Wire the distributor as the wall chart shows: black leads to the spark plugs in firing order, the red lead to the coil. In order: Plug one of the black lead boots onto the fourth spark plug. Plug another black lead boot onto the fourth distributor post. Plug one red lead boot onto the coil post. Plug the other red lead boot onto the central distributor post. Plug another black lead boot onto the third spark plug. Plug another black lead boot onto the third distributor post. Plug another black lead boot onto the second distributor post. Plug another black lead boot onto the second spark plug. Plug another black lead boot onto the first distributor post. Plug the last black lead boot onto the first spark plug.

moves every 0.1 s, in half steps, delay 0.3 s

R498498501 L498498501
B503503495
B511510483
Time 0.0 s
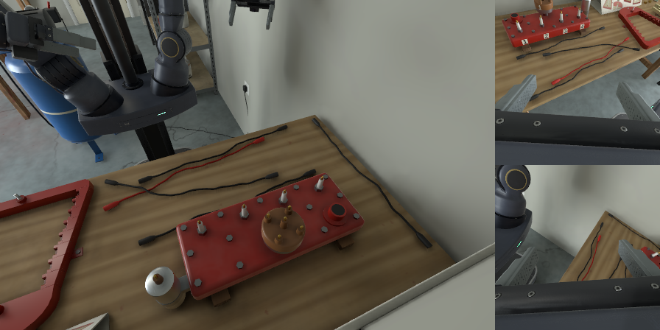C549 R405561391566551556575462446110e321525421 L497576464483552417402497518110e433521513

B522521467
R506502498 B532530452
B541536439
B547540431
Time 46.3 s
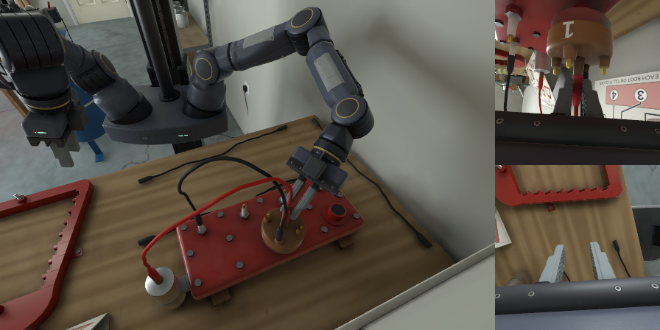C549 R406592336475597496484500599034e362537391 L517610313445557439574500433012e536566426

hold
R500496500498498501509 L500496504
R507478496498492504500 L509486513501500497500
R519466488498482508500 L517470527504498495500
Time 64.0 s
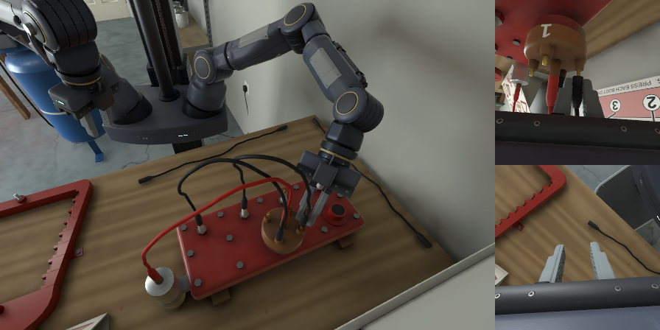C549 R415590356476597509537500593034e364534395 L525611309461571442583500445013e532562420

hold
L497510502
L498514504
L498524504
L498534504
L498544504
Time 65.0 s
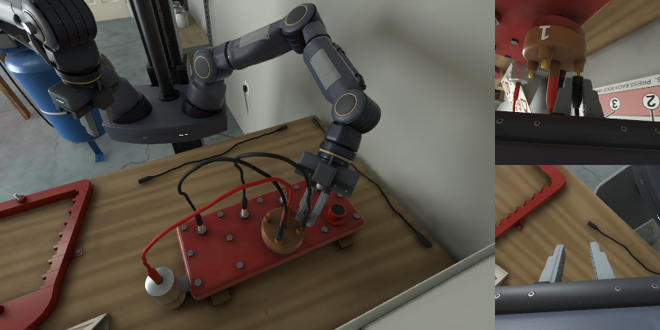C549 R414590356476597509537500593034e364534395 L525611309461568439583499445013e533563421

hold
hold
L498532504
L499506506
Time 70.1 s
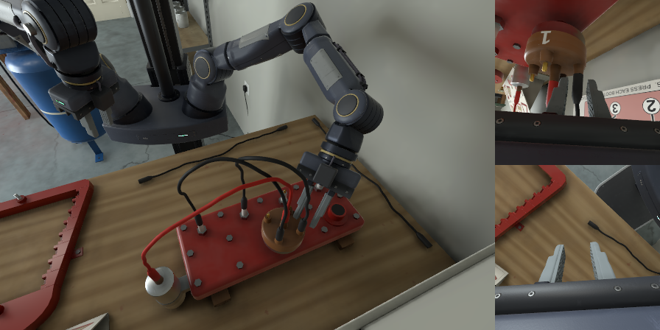C549 R415590356476597509537500593034e364534395 L525611311461572443583500444025e532561421

L504510621535514473500e475452547
L501516623534514471500
L499518624534516468500
L498522623534516468500
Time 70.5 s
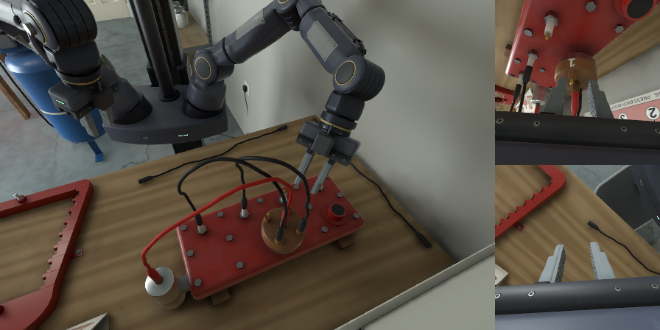C549 R415590356476597509537500593034e364534395 L528608331468585459579500438030e528550431

L496524624534516468500
L497526625532514468500
L497524625531514466500
L499526624531516466500
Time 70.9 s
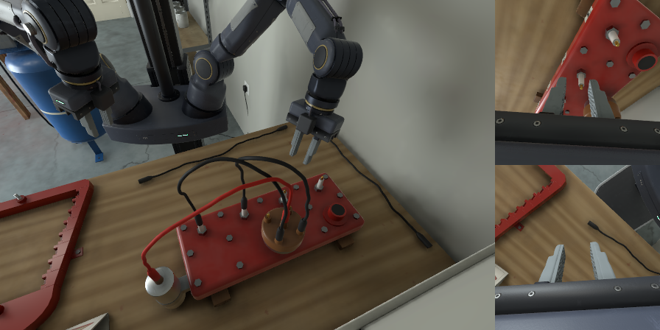C549 R415590356476597509537500593034e364534395 L528612355484597483572499431030e520539441

L497528621529516467500
L498530620528514466500
L498532620527514464500
L498536620525514465500
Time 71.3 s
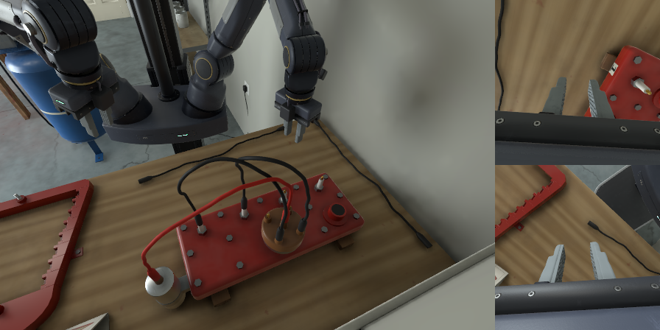C549 R414590356476597509537500593034e364534395 L528618381507600505564499423030e509530449

L500540614523514466500
L502546610522512467500
L504550599519512471500
L504554581514510477500
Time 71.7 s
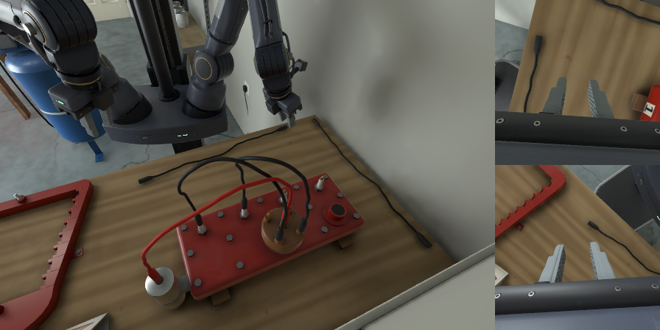C549 R414590356476597509537500593034e364534395 L528625405532592521556499417030e499525456

L507554555509506485500
L506550534505502490500e564532466
L504530517
hold
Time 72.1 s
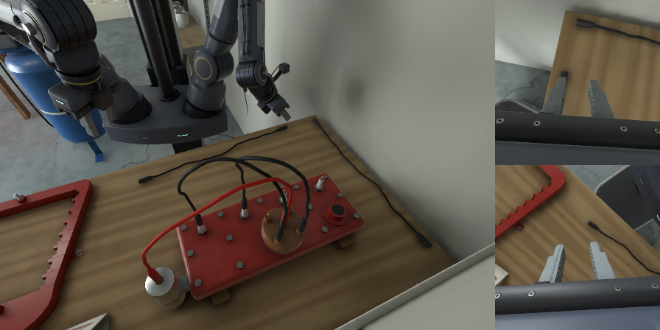C549 R414590356476597509537500593034e364534395 L529635425552580529548500412030e500525455

L498498501
hold
L498502501
L500522507500502500500
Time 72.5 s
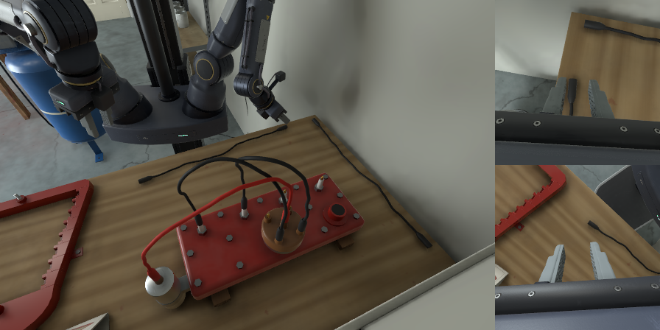C549 R415590356476597509537500593034e364534395 L530642429556577530548500412030e508530451

L500544512
L500554512501502502500
L502550511500502500500
L503536508
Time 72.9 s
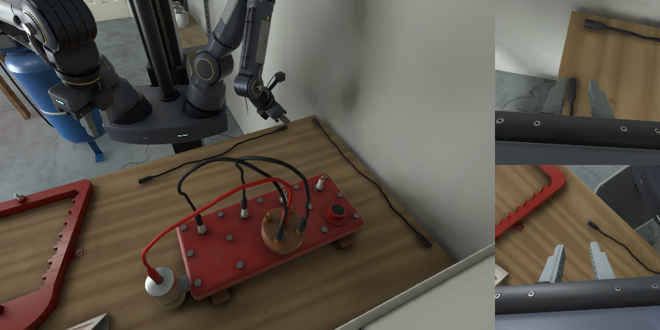C549 R414590356476597509537500593034e364534395 L530644430556577530547500412030e510531450

L500524504
L499512503
hold
L501504502501500502470
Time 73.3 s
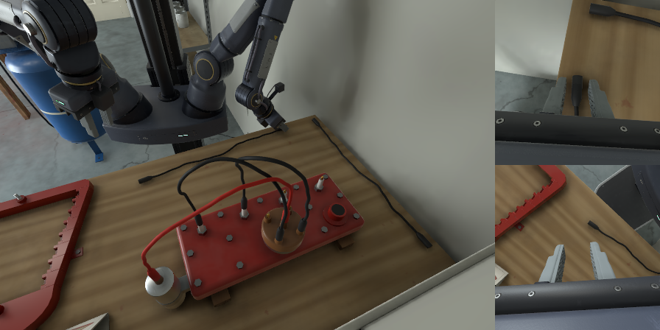C549 R415590356476597509537500593034e364534395 L531654432556577529546500411030e521540443

hold
hold
L501504502498500501500
hold
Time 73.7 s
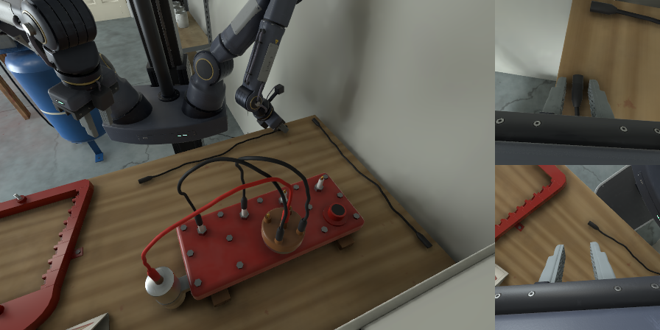C549 R414590356476597509537500593034e364534395 L531655432557577530546500411030e522541442

L499504503
hold
hold
L499484503
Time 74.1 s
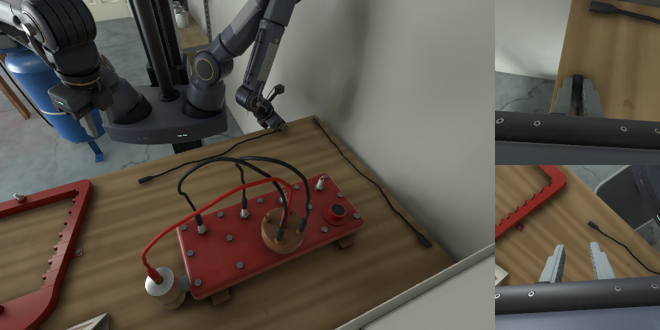C549 R414590356476597509537500593034e364534395 L531655432557577529546500411014e522541442

L500460500
L497432488494494509500
L489418469489488519500
L483412437481484526500
L476420411477482531500
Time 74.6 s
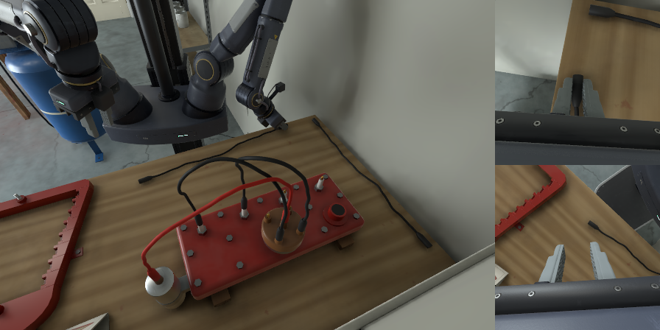C549 R415590356476597509537500593034e364534395 L531652432556577529546500411014e518537445

L474430393476482532500
L474438393476482532500
L473444391475482531500
L474448389472480530500
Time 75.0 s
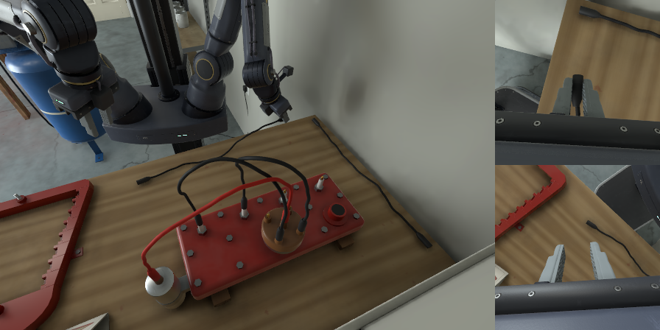C549 R414590356476597509537500593034e364534395 L528635420540588525555498417014e498525457

L475452388470480531500
L476456389470478531500
L474456386467478531500e541520479
L476460389466478529500
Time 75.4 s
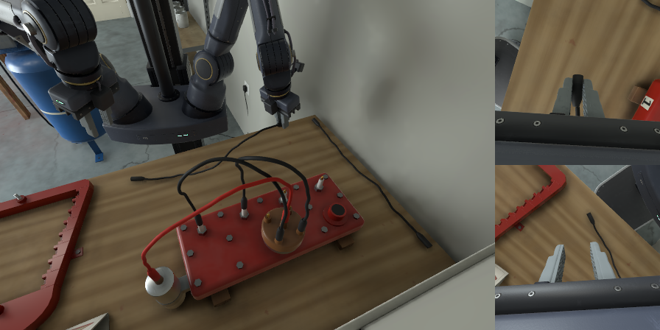C549 R414590356476597509537500593034e364534395 L523623397517598511566497425014e499525456

L479460390463478528500
L476462389463478528500
L475466388461478528500
L477468386460478526500
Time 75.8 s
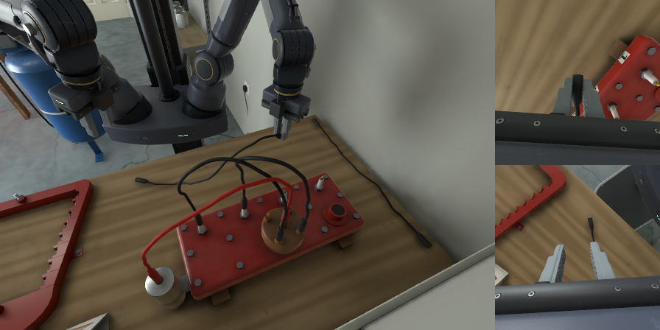C549 R414590356476597509537500593034e364534395 L519614373495599490577497437014e507529451

L478470388459478524500
L475474388457478523500
L477482394458480520500
L478490400461482518500
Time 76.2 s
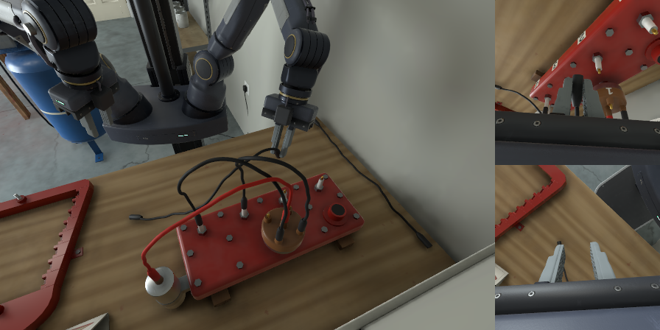C549 R415590356476597509537500593034e364534395 L515607350480591463587498450014e513533447

L480502413468486513500
L481514429478490510500
L484522453486494504500
L489522472492496503500
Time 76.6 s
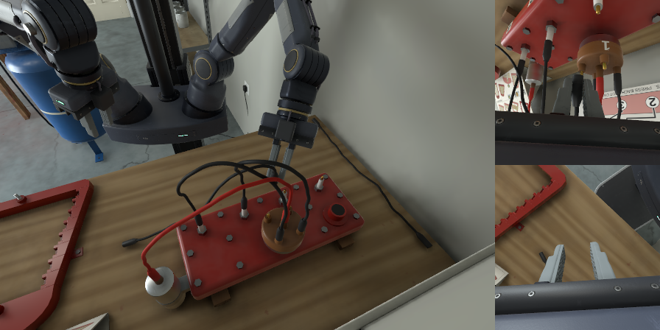C549 R415590356476597509537500593034e364534395 L510604328475573437593500463014e519539440

L492514488
hold
hold
hold
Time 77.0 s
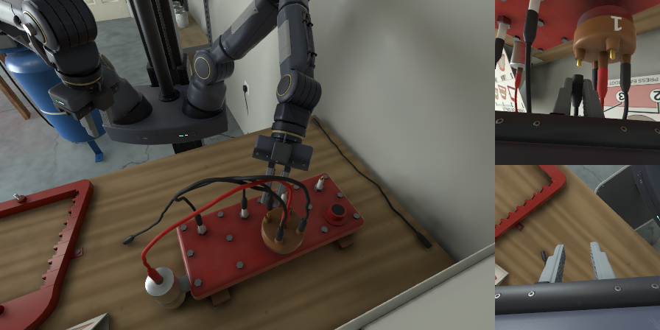C549 R415590356476597509537500593034e364534395 L508607316475564427595500468014e523544433

L498498501
hold
hold
L497506502502500499500
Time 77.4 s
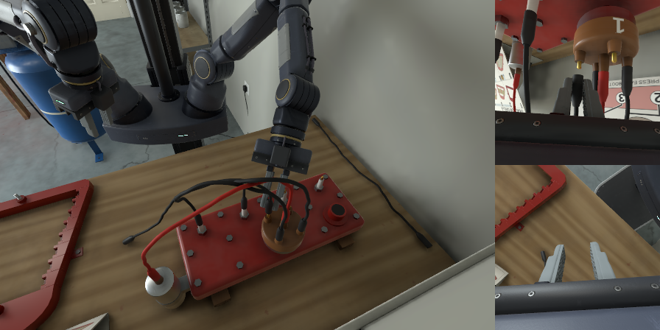C549 R415590356476597509537500593034e364534395 L507608315475564427595500468014e523544432

L497512502503500498500
L497514502
L499512503
L499512503
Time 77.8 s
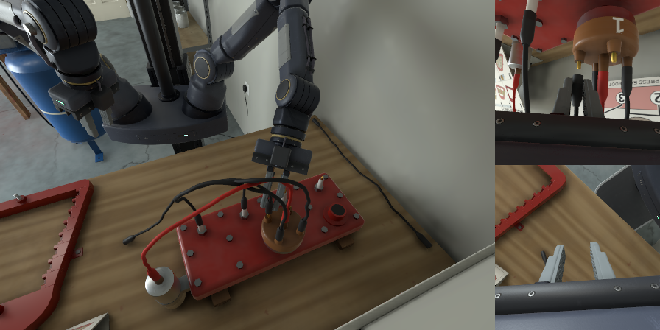C549 R415590356476597509537500593034e364534395 L508609315476564427595500468014e523545432

L499514503
L498520504
L498526504
R498500501 L498534504
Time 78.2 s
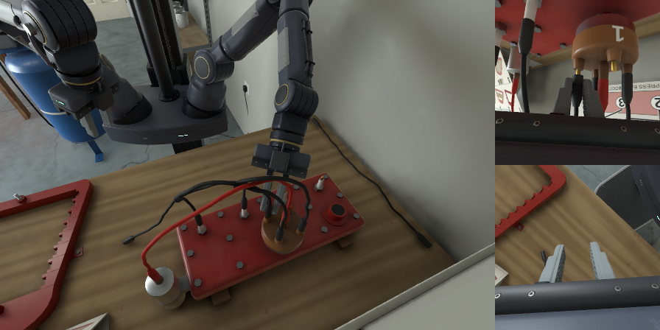C549 R415590356476597509537500593034e364534395 L507612315476565428595500469014e523545431

L498538504
L498538504
L498542504
hold
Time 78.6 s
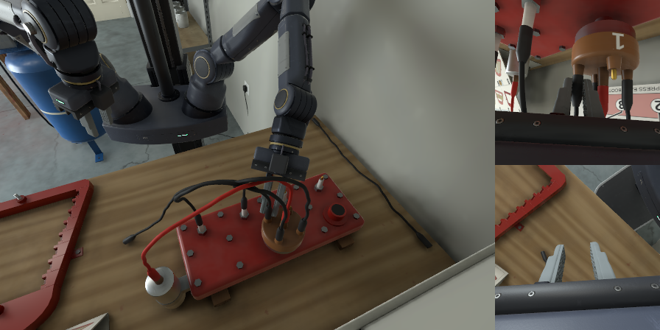C549 R414590356476597509537500593034e364534395 L507614315476563426595499469014e525547431

hold
hold
hold
L498544504
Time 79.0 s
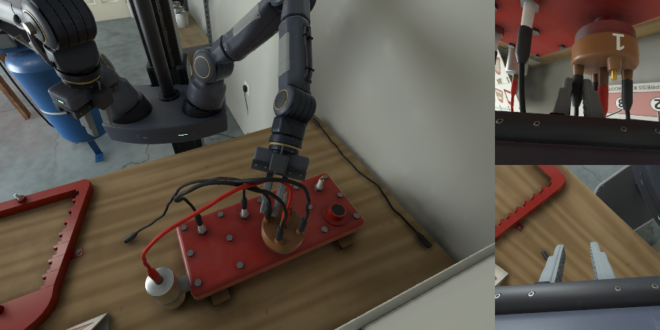C549 R414590356476597509537500593034e364534395 L508614315476562425595499469014e525547431

hold
hold
L498534504
L498520504
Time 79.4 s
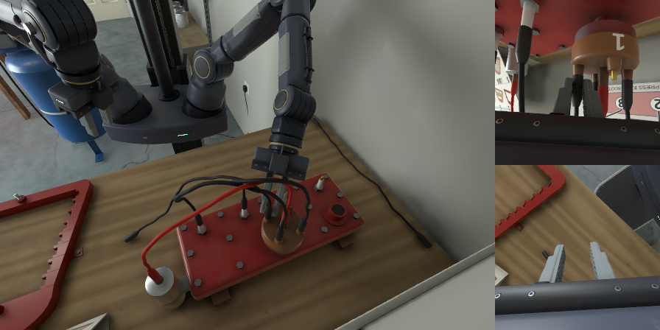C549 R414590356476597509537500593034e364534395 L508614315476562425595499469014e525547431

L498508504
L498500504
L498496504
hold
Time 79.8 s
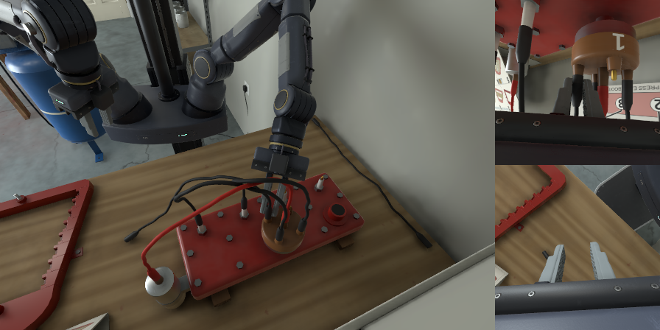C549 R414590356476597509537500593034e364534395 L508614315476563426595499469014e525547431

hold
hold
hold
L497496502
